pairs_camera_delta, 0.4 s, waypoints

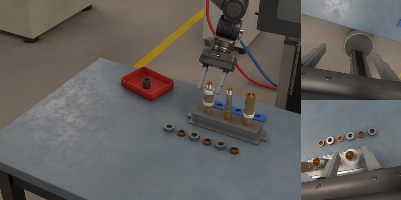R 190 -38 1621, -31 95 -4, -87 -27 42, 52. L 648 -144 1533, 1 83 55, -89 -25 39, 110. Base. Camera 1851, -1 -83 -55

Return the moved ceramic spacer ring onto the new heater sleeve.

R: position x=+0 y=+0 z=+0 rotation rx=+0.3 ry=+0.2 rz=-0.4 grip=-24 | L: position x=+0 y=+0 z=+0 | base forward=+0 left=+0 turn_left=+0.0
